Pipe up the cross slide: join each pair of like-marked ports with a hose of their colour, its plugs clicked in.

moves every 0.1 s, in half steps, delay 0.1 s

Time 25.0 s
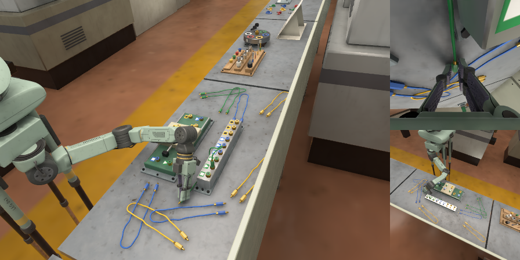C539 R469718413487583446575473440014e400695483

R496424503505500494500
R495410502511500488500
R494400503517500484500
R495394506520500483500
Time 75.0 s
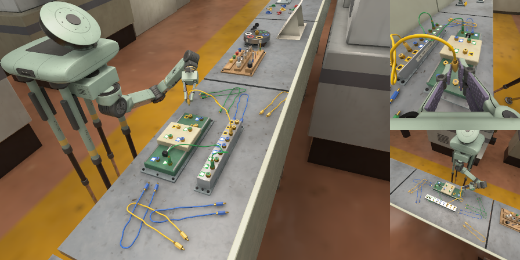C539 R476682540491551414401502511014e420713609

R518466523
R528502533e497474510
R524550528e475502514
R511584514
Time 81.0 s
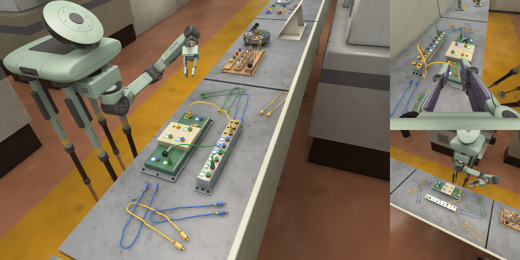C539 R481659560491553416401503512024e417686618

B528535501
B529536502
B528535502
B524530501
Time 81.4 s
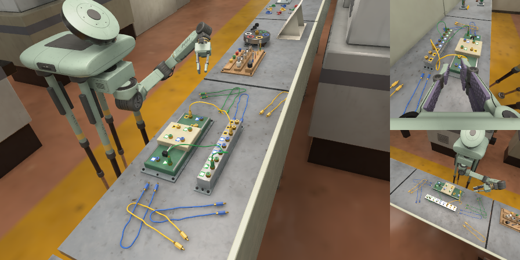C539 R500659570491553416401502512024e438686629

B518523500
B511514500
hold
hold
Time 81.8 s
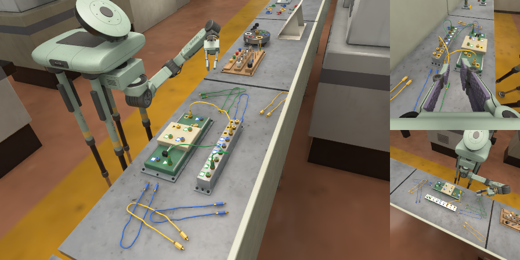C539 R508660575491553415401502512024e446686633

hold
hold
hold
hold
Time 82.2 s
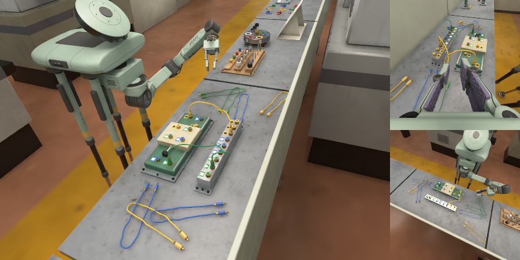C539 R507659574491553415401502512024e445686633

R500500500501498503500
R503502499504492513500
R505504498508486524500
R508504497509482530500
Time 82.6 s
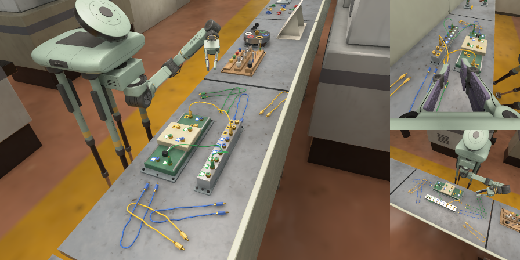C539 R508660574491554416400496508024e445685633

R511506497509480530500
R513508496509478530500
R516510495509478530500
R519512494511478531500
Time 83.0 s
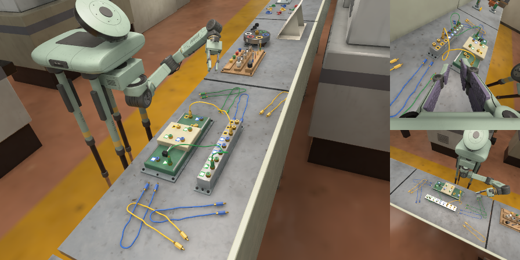C539 R511661573491558419405471490024e444679633

R522514493509480530500
R525516491509478530500
R530518491509478530500
R532520490510478528500
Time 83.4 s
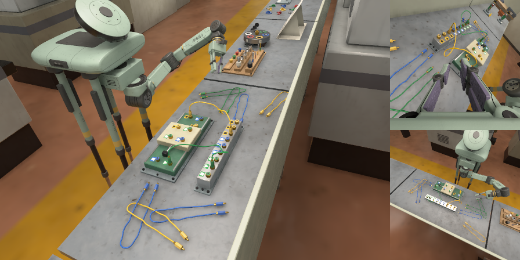C539 R515664571490561422415454475024e446675632

R535522489510478528500e515470488
R540526487512476529500
R543526486511476526500
R547528484511476526500
